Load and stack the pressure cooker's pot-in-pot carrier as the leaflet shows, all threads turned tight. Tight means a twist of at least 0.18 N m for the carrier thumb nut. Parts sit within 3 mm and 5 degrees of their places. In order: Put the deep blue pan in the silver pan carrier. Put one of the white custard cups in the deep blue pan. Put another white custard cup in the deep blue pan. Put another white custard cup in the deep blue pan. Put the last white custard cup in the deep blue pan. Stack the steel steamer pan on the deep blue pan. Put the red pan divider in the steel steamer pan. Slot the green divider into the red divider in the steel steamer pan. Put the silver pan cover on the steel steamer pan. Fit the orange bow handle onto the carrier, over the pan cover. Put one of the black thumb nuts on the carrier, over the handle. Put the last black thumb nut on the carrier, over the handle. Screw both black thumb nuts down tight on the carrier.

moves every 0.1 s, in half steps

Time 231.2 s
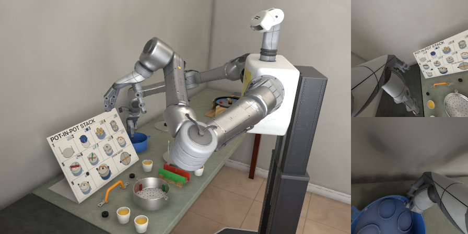C523 R445701640512594467468535588000t517541634i525556635m508556635r489544565e528617659 L462598489500600500599500486104t509510633i525388635m506387635r489387631e517593415

Rt501519493r500501497
R504496501t501519493i499493497r500501497
R504482501t501519492
R504464499t501519492r500501498
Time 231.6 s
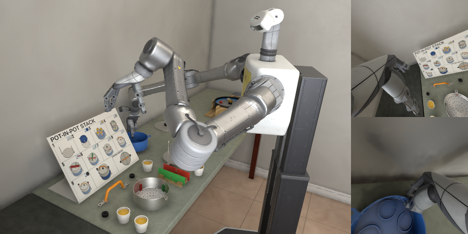C523 R445699640512594467468535588000t517541634i526555635m508556635r489545562e528617659 L462598489500600500599500486104t509510633i525388635m506387635r489387631e517593415

R507438495500498500500t501519493i498494497
R518418487500494500500t501519493r500502499
R533412477500488500500t501519493e517468534
R548414467500482500500t501519493
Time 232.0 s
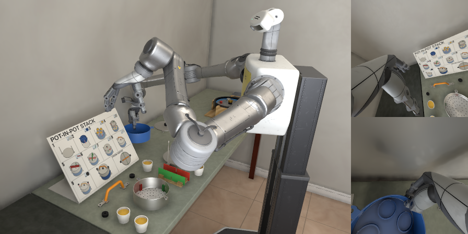C523 R450683637513594469462534586000t517542634i525556634m508556635r489547560e531610666 L462598489500600500599500486104t509510633i525388635m506387635r489387631e517593415

R563426457500478500500t501518493m497488494
R570436450500474500500t501519492
R575446446500472500500t501518493
R577452443500472498500t501518493m500490494
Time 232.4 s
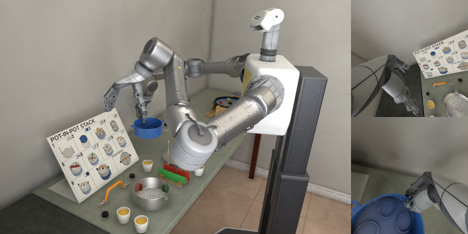C523 R465670626517595474446531578000t517542634i525557635m505555635r489547560e537603674 L462598489500600500599500486104t509510633i525388635m506387635r489387631e517593415

R579458443500470498500t501518493
R581462443500470498500t501518492
R583464442499470496500t501518493
R583468440499470496500t501518493m499489494
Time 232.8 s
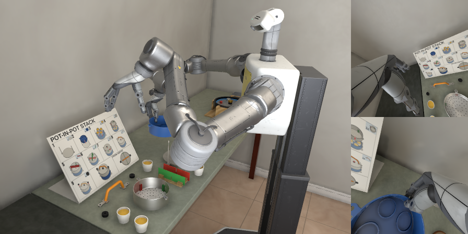C523 R482662614522595479430530565000t517542633i525556635m506555635r489547560e540599678 L462598489500600500599500486104t509510633i525388635m506387635r489387631e517593415

R579474443497470496500t501518493e502502500
R572480448497472496500t501518492
R552496463497480496500t501518493
R532510480497488496500t500518493
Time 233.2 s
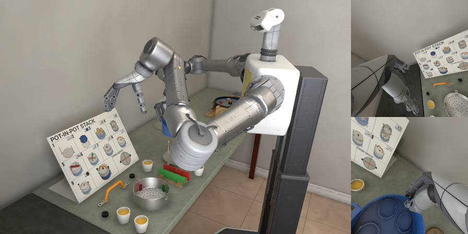C523 R495660605526595483421531552000t517542633i525556634m506555635r489547560e540599678 L462598489500600500599500486104t509510633i525388635m506387635r489387631e517593415

R515510490t500518493
Rt500519493m500490495
R502498500t500519493
Rt500519493
